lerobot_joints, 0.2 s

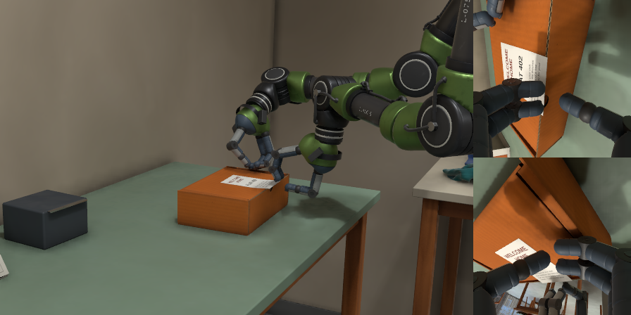R joints -1 22 66 60 -76 120, 593 -59 86, -18 43 -88, -52 -81 -29, 4, tips 0 -11 128, 12 11 130, -12 11 130. L joints -37 -1 99 -3 -94 41, 489 4 76, 70 6 -71, -71 -6 -71, 14, tips 0 16 129, 12 -15 130, -12 -15 130. Torso joints 711. Base. Camera -36 1316 455, 42 -88 -22, -90 -44 3
{"right_j1.pos": -1.0, "right_j2.pos": 21.6, "right_j3.pos": 65.8, "right_j4.pos": 60.2, "right_j5.pos": -76.4, "right_j6.pos": 119.5, "right_grip.pos": 3, "right_thumb_x.pos": 0.0, "right_thumb_y.pos": -10.6, "right_thumb_z.pos": 128.0, "right_index_x.pos": 11.5, "right_index_y.pos": 10.5, "right_index_z.pos": 129.7, "right_middle_x.pos": -11.5, "right_middle_y.pos": 10.5, "right_middle_z.pos": 129.6, "left_j1.pos": -36.9, "left_j2.pos": -1.1, "left_j3.pos": 98.8, "left_j4.pos": -3.4, "left_j5.pos": -93.8, "left_j6.pos": 41.5, "left_grip.pos": 11, "left_thumb_x.pos": 0.0, "left_thumb_y.pos": 15.8, "left_thumb_z.pos": 129.1, "left_index_x.pos": 11.5, "left_index_y.pos": -15.4, "left_index_z.pos": 130.4, "left_middle_x.pos": -11.5, "left_middle_y.pos": -15.5, "left_middle_z.pos": 130.4, "t1.pos": 710.6, "forward.pos": 0.0, "left.pos": 0.0, "turn_left.pos": 0.0}

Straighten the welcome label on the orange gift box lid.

{"right_j1.pos": -1.1, "right_j2.pos": 22.1, "right_j3.pos": 63.6, "right_j4.pos": 60.6, "right_j5.pos": -75.4, "right_j6.pos": 118.1, "right_grip.pos": 4, "right_thumb_x.pos": 0.0, "right_thumb_y.pos": -12.1, "right_thumb_z.pos": 129.5, "right_index_x.pos": 11.5, "right_index_y.pos": 10.9, "right_index_z.pos": 130.7, "right_middle_x.pos": -11.5, "right_middle_y.pos": 10.9, "right_middle_z.pos": 130.6, "left_j1.pos": -34.9, "left_j2.pos": 1.5, "left_j3.pos": 95.1, "left_j4.pos": -3.0, "left_j5.pos": -92.6, "left_j6.pos": 39.4, "left_grip.pos": 11, "left_thumb_x.pos": 0.0, "left_thumb_y.pos": 15.5, "left_thumb_z.pos": 129.2, "left_index_x.pos": 11.5, "left_index_y.pos": -15.3, "left_index_z.pos": 130.4, "left_middle_x.pos": -11.5, "left_middle_y.pos": -15.1, "left_middle_z.pos": 130.2, "t1.pos": 710.6, "forward.pos": 0.1, "left.pos": -0.1, "turn_left.pos": 0.0}
